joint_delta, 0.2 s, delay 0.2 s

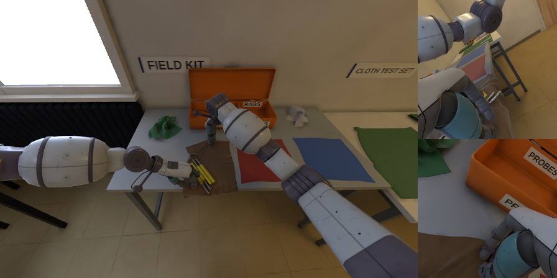R joints 71 15 -47 81 35 -95 41, 776 -13 846, -39 1 -92, 92 1 -39, 6, tips 22 45 153, 30 72 156, 6 71 155. L joints 102 59 -113 120 104 -20 -43, 520 88 844, 3 -23 -97, -15 96 -23, 8, tips 21 -45 153, 30 -73 155, 6 -73 155. Torso joints 483. Base. Head 0 45. Camera 194 0 1449, 71 0 -71, 0 -100 0

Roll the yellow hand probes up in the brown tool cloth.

R500500499499499500500501t500500499i500503500 L511486494496490479512510t501509501i500498500m500497500 B500500500
